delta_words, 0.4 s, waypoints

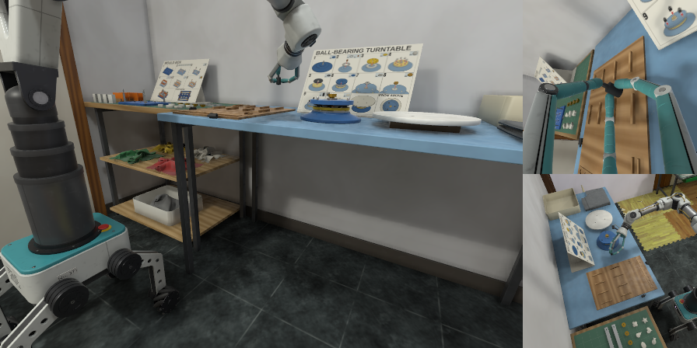R 65 -37 995, -14 38 91, 8 92 -37, 20, tips 0 -20 201, 13 7 201, -12 7 201. Base. Camera 879, 1 33 94, 100 -2 0

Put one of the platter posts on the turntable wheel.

R right 130 near 64 tipaway 11 cw 21 close 15t500501500i489498497m511498497 B500500500
